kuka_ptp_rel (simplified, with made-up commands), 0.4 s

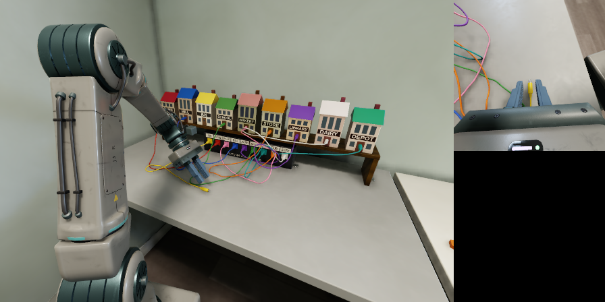R joints -18 14 -7 115 -36 74 133, 438 -52 56, -16 -62 -76, -97 25 0, 24. Torso joints 310. Base. Camera -112 -253 430, 88 19 -43, 21 -98 1

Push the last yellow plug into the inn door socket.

PTP_REL {A1 0.05, A2 0.35, A3 -0.06, A4 0.05, A5 0.01, A6 -0.27, A7 0.21}
